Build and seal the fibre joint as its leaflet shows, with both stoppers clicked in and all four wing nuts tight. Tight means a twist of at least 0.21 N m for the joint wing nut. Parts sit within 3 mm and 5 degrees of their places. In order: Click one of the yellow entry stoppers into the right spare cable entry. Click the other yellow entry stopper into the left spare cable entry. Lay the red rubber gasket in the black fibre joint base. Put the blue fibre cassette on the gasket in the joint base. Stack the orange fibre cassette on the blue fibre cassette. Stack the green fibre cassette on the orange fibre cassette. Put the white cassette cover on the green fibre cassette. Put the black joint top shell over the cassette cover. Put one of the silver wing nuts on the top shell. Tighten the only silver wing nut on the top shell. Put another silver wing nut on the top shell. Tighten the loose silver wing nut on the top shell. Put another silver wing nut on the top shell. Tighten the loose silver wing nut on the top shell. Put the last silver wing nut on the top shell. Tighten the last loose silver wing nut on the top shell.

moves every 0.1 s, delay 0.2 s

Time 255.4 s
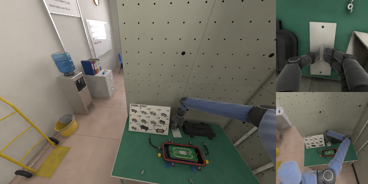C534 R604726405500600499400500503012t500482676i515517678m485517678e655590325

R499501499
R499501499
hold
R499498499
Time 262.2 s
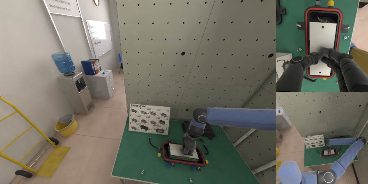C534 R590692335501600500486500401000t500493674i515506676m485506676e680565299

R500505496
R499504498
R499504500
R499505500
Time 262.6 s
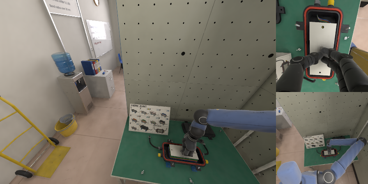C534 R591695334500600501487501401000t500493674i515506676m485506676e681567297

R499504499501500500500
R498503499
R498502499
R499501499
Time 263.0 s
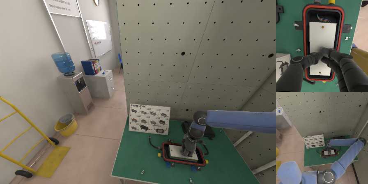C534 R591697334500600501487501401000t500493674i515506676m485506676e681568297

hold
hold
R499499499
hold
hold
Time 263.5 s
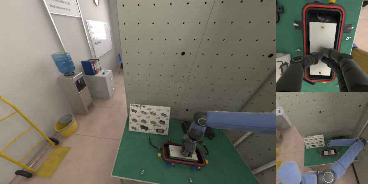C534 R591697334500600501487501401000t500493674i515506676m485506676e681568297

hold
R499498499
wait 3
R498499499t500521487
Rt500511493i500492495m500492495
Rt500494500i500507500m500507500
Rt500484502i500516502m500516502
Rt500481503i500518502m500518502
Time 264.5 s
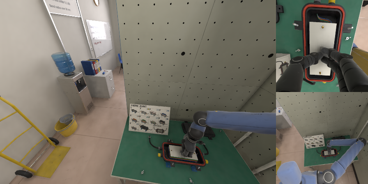C534 R591697334500600501487501401000t500492674i515507676m485507676e681568297

Rt500487503i500512502m500512502
Rt500495501
Ri500501500m500501500
hold
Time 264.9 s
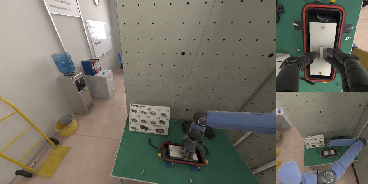C534 R591697334500600501487501401027t500474677i515524678m485523678e681568297

hold
R499496499
R499487499
R502479502
R516480515
R531486528
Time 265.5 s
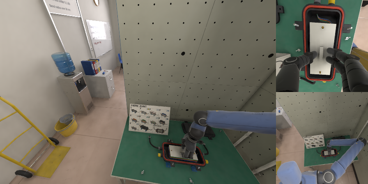C534 R591694334500600501487501401027t500474677i515524678m485524678e682566295

R540495536499500500500e509490484
R543501538
R543503540
R543504538
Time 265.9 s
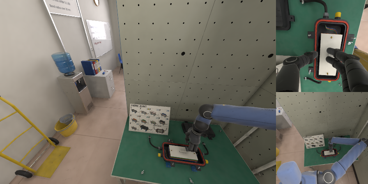C534 R605690347499600501487500401027t500474677i515524678m485524678e685562290

R543505538
R543506538e498500504
R542507539
R542507539
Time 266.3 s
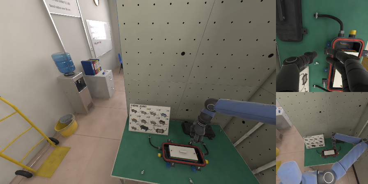C534 R623693364499600500487500401027t500474677i515524678m485524678e685562289

R543508538
R543509538
R542510538501499499500e488504522
R541511537
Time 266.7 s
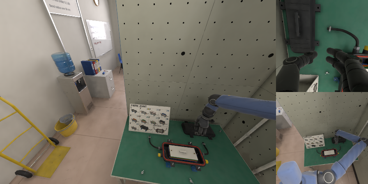C534 R642697381499600500487499401027t500474677i515524678m485524678e683563294

R538512535
R534513531
R524512523
R514510513501500498500
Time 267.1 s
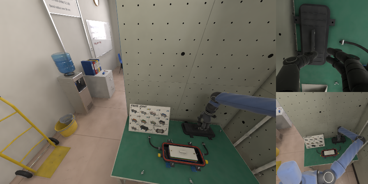C534 R660704396499600499488499401027t500474677i515524678m485524678e676567304

R506506505
hold
hold
hold
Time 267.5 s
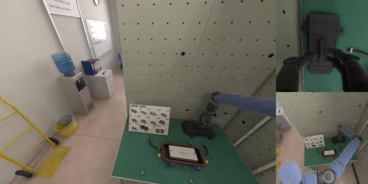C535 R666708402500600500488499401027t500474677i515524678m485524678e674569307

hold
hold
hold
R498500499e498507503
R497507499e497512503
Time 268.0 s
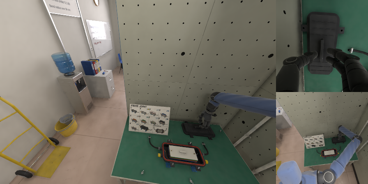C534 R666708402500600500488500401027t500474677i515524678m485524678e674569307

R496516499e494516507
R497519500
R497520500
R498516499500501500500
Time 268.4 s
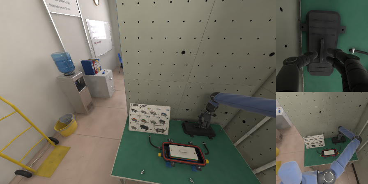C534 R665711402500600500488500401027t500474677i515524678m485524678e673571308

R498510499
R499504499
hold
hold
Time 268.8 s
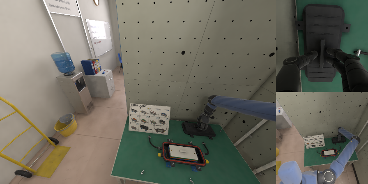C534 R664718402500600500487500401027t500474677i515524678m485524678e672575309

hold
Rt500505500i500496500m500495500
hold
Rt500505500i500496500m500495500
Rt500505500i500496500m500495500
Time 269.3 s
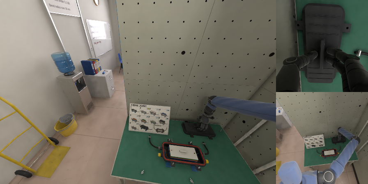C534 R665718402500600500487500401020t500478677i515521678m485520678e672575309

Rt500505500i500496500m500495500
Rt500505500i500496500m500495500
Rt500500499i500496500m500499500
Ri500496500
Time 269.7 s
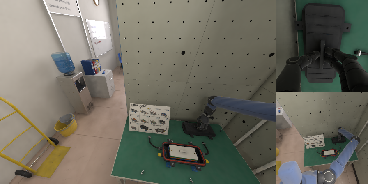C534 R665718402500600500487500401012t500482677i515517678m485516678e672575309

Rt500507497i500497499m500495498
Rt500519493i500490496m500487495
Rt500528487i500482492m500479491
Rt500530485i500479490m500477489
Rt500528485
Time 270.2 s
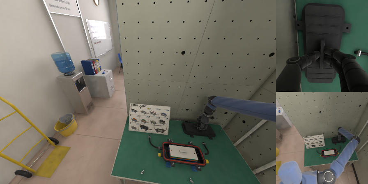C534 R665718402500600500487500401008t500484676i515515678m485515678e671575309

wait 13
R498491499
R497484498
R493475494
R487467488
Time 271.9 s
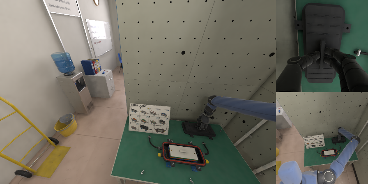C535 R664715402500600500487500401007t500485676i515515678m485515678e672573308

R479462483
R472461477
R468462474t500527486i500478489e511484485
R467464473
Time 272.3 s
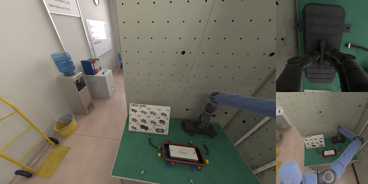C534 R656701395500600501487501401007t500485676i515515678m485515678e678566301

R466466473
R465468472499500501500
R464469471e507487489
R464469470
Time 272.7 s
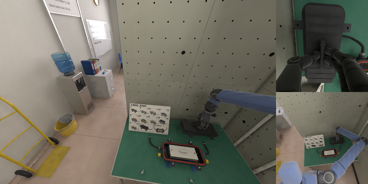C534 R643687384500600501487501401007t500485676i515515678m485515678e683560293

R463471470
R462473469
R461474469
R461475469e501491497
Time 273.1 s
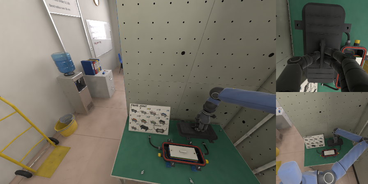C534 R626675370500600501487501401007t500485676i515515678m485515678e686556288

R460477468e498479502
R459480468e497480504
R459482468499501501500e495486506
R458488465e494484509
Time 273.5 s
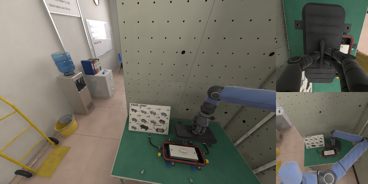C534 R612666358500600501487501401007t500485676i515515678m485515678e685548289

R459493466e491485513
R458502466499500500500e490495518
R461515469e490510520
R467525474e489516521
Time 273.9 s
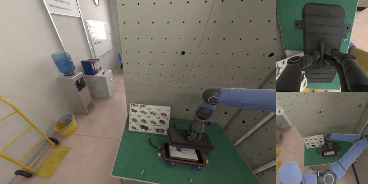C534 R595665344500600501486501401007t500485676i515515678m485515678e682543295

R479532481e492523515
R488531489e497520508
R494524495
R497517497
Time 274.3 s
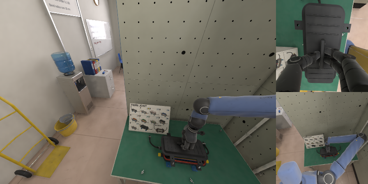C534 R585678335500600500486500401007t500485676i515515678m485515678e677551303

R498508498
hold
hold
hold
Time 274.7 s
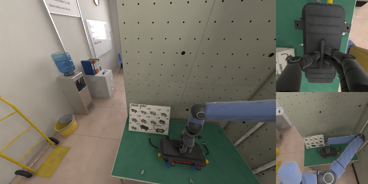C534 R585684335500600500486500401007t500485676i515515678m485515678e677554305

hold
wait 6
R501498499
R504499499
R506499499499500500500
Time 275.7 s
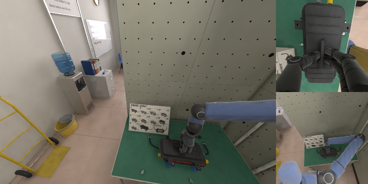C534 R585684335500600500486500401007t500485676i515515678m485515678e677554304

R507500499t500526487i500477488m500476489
R508501499499500500500
R508502499499500500500
R505501499499500500500
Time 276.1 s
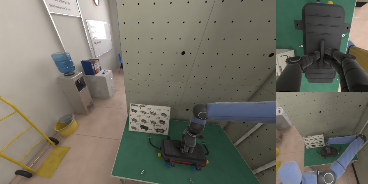C534 R588685335499600499487499401007t500485676i515514677m485515678e679555301

R503500499
R501499499
hold
hold
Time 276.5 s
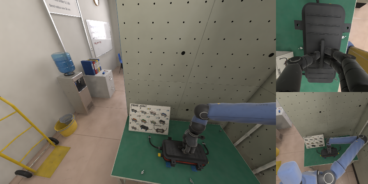C534 R591686335499600498487498401007t500485676i515514677m485515678e680556299

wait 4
R498498499
R498499499
R498500499
R499501499
R499501499
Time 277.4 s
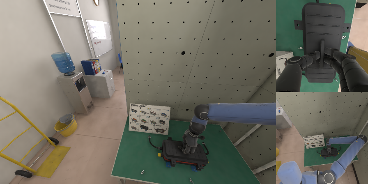C534 R590687335499600498487498401007t500485676i515514677m485515678e680556300

R499501499
R499502499
R499503499
R499503499
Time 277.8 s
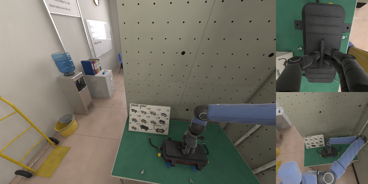C534 R590688335499600498487498401007t500485676i515514677m485515678e680557300

R499503499
R499504499
R499504499
R498503499
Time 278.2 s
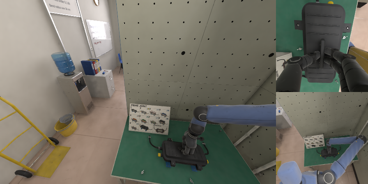C534 R590690335499600498487498401007t500485676i515514677m485515678e679559300

R498502499
R498501499
R499501499
R499500499e500499500
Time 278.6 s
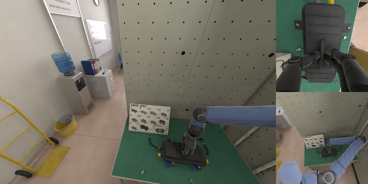C534 R590693335499600498487498401007t500485676i515514677m485515678e679560301

R499498499e503501496
hold
hold
hold
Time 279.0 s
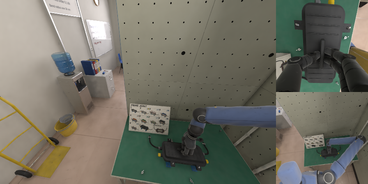C534 R590693335499600498487498401007t500485676i515514677m485515678e679560301

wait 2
Rt500524489i500478489m500477490
Rt500512495i500489495m500489495
Rt500499500i500500501m500500501
R499499499t500499500i500502500m500502500
Rt500498500i500503500m500503500
Rt500497499i500503499m500503499
Rt500493500i500506500m500507500
Rm500506500
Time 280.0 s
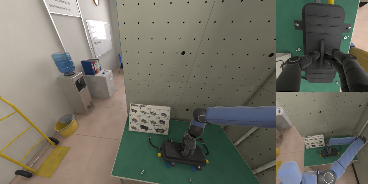C534 R591693335499600498487498401014t500481676i515518678m485518678e679560301

Rm500504500
hold
Ri500501500
hold
hold
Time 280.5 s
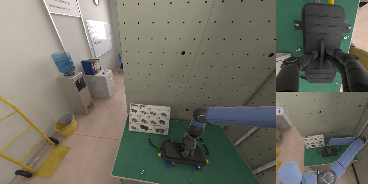C534 R591693335499600498487498401026t500475676i515523678m485524678e679560301

R498492499
R498481499
R489474496
R474474492500499500500
R458484488500497499500e479494532
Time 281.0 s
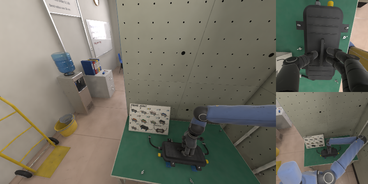C534 R589687334499600498486498401026t500475676i515523678m485524678e679557300

R448496485500496499500e469502545
R444505484500496500500e464508548
R444509483500496500500
R446511483500496500500
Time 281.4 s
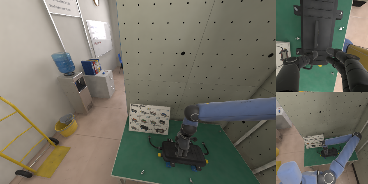C534 R569684329500600498491498400026t500475676i515523678m485524678e666557319

R446513483500496500500
R446516483500496500500e450523542
R447518483500496500500e447522539
R447519483501495501500
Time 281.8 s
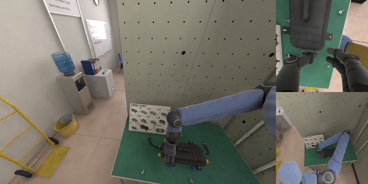C534 R547690321501600498497498400026t500475676i515523678m485524678e644565339

R447520483501495501500
R448522483501496500500
R450524484501496500500e444530522
R453526485e449532515
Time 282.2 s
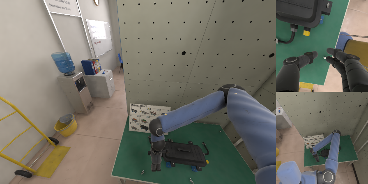C534 R523701314501600499504499400026t500475676i515523678m485524678e617578353

R459527487500497500500e456531509
R469526489500497500500e469528504
R481522493e484521500
R492515496501499501500
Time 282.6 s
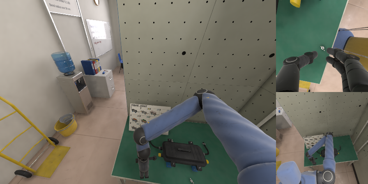C534 R509711309501600499508499400026t500475676i515523678m485524678e596591358

hold
R499500499
hold
hold
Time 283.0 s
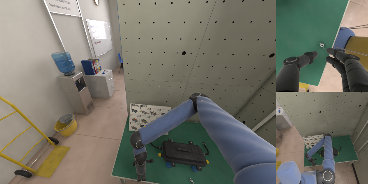C534 R507715308500600500509500400026t500475676i515523678m485524678e594594358

hold
hold
hold
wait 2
R499500499
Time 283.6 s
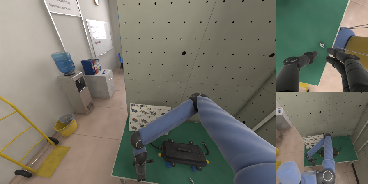C534 R507715308500600500509500400026t500475676i515523678m485524678e594594358

hold
hold
R499500499
R500508497t500502499i500498499m500498499
R501516494t500512496i500491497m500491497
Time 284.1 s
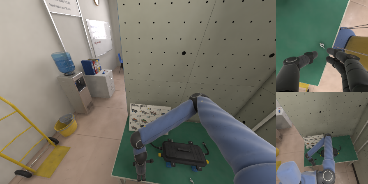C534 R507716308500600500509500400026t500475676i515523678m485524678e594595358

R502520494t500502500i500498500m500498500
R501520495t500510497i500492498m500492498
R500516497t500497502i500501502m500501502
R499512498t500504499i500497499m500497499
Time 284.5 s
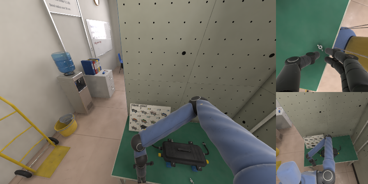C534 R508724307500600500509500400014t500482675i515518677m485518677e595601356

R499506499t500495503i500503502m500503502
Rt500496502m500502501
hold
Rt500496501
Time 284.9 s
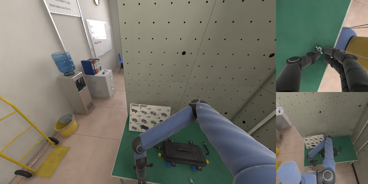C534 R508727306500600500509500400014t500482676i515518678m485518678e596604355

Rt500503500i500496500m500497500
Rt500504500i500495500m500496500
Ri500495500m500495500
Rt500504500i500495500m500495500
Rt500504500i500495500m500495500
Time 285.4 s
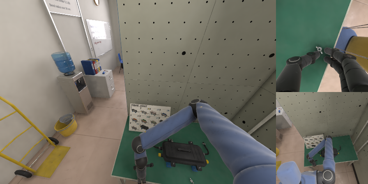C534 R508727306500600500509500400009t500483676i515515678m485515678e596604355

Rt500504500i500495500m500495500
Rt500504500i500495500m500495500
Rt500504500m500495500
Rt500499500i500499500m500499500
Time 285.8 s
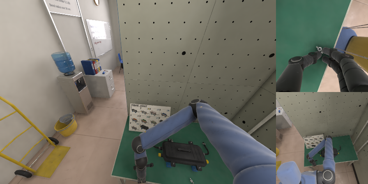C534 R508727306500600500509500400000t500488676i515509678m485510678e596604355

Rt500504498i500496498m500497498
Rt500508496i500493496m500495497
Rt500511495i500491496m500493497
hold
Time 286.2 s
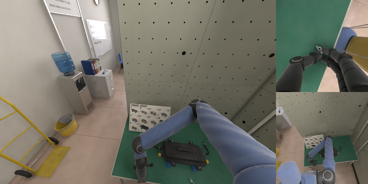C534 R508727306500600500509500400000t500491675i515507677m485506676e596604355

Rt500507497
hold
Rt500507497
hold
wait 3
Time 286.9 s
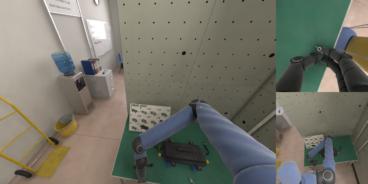C534 R508727306500600500509500400000t500492675i515507677m485504676e596604355

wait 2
R501488500
R504476500500498499500
R517468500500494499500e515469505
R531465500500491499500
R542464502499488498500
